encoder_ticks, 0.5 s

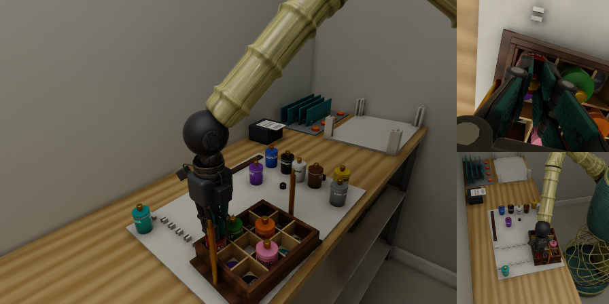R joints 133 -8 48 102 -41 -46 70, 595 225 964, 1 1 -100, 4 -100 -1, 11. Torso joints 624. Base. Camera 187 482 1390, 71 -54 -44, -63 -78 -6
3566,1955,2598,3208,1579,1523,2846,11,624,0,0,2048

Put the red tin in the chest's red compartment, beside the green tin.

3565,1954,2597,3208,1579,1524,2846,28,624,0,0,2048
